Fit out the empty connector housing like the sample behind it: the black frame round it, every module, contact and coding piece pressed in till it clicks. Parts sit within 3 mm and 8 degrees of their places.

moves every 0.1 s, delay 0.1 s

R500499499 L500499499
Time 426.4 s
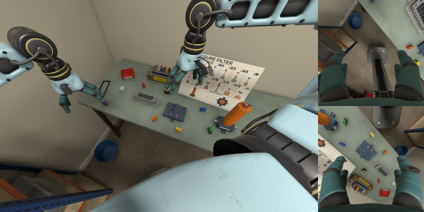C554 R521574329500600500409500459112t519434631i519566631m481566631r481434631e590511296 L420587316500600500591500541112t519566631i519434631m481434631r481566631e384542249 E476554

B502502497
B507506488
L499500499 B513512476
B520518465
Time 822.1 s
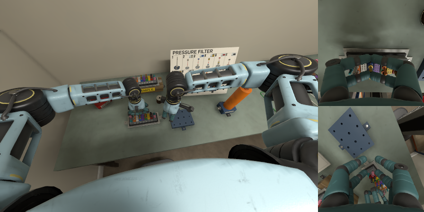C558 R510623311500600500460500408017t519483631i519516631m481517631r481483631e585555309 L466643325500600499598500518000t519506609i519493609m481492606r481505602e406564285 E489558

hold
hold
R509500501 L499504499
R518500502 L500499499
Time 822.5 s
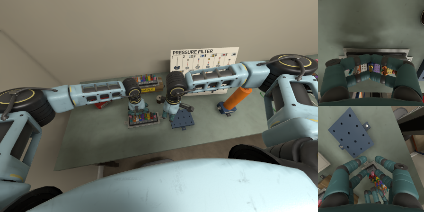C558 R510623311500600500460500408017t519483631i519516631m481517631r481483631e586555309 L466643325500600499598500518000t519506609i519493609m481492606r481505602e406564285 E489558

R527500503 L500494499
R531499504 L501490499
R528499503 L503483500
R522500501 L508478500
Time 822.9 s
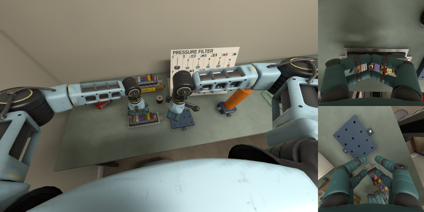C558 R518622312500600500460500408017t519483631i519516631m481517631r481483631e594554302 L467641324500600500598500518000t519506609i519493609m481492608r481506607e406562284 E489558

R513500500 L521481501m500502499
L535488504r500499500
R502500499 L542496505
L540502505m500502499
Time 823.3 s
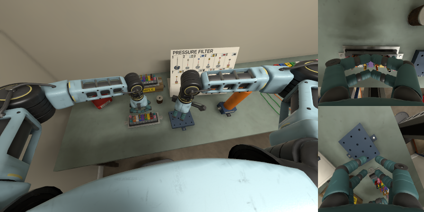C558 R522622313500600500460500408017t519483631i519516631m481517631r481483631e597554301 L474636325500600500598500518000t519506609i519493609m481493608r481507608e412561288 E489558

L528507503
L516510501
L505509499m500502499
hold
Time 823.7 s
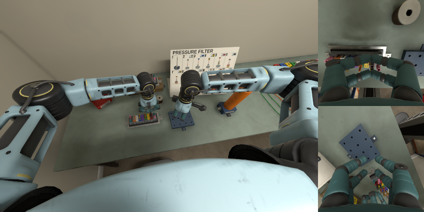C558 R522623312500600500460500408017t519483631i519516631m481517631r481483631e597554300 L482638327499600500598501518000t519506609i519493609m481493608r481507608e419563289 E489558

L499502499
Lr500498499
hold
hold
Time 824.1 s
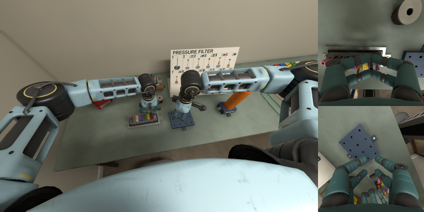C558 R523623312500600500460500408017t519483631i519516631m481517631r481483631e597554300 L483639327500600500598500518000t519506609i519493609m481493608r481506608e419563289 E489558

L500504499
L500507499
L500510499
L500509499
Lm500502499
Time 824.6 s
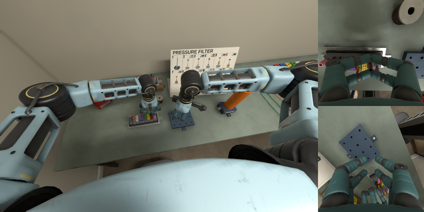C558 R523623312500600500460500408017t519483631i519516631m481517631r481483631e597554300 L483641327500600500598500518000t519506609i519493609m481493608r481506608e420564289 E489558

L499505499r500499500
hold
R499500500
Lm500501501
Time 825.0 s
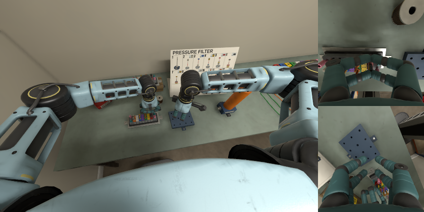C558 R522623313500600500460500408017t519483631i519516631m481517631r481483631e597554301 L483641327500600500598500518000t519506609i519493609m481494607r481506607e420565290 E489558

hold
L499505498r500499501
L499507498m500500501
L498509498r500500501
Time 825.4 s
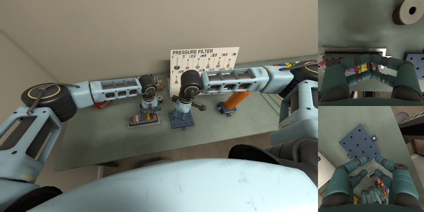C558 R522623313500600500460500408017t519483631i519516631m481517631r481483631e597554301 L483641327500600500598500518000t519506609i519493609m481494606r481506607e420565290 E489558

L498511499
L498513499
L498512499
L498512498m500500502
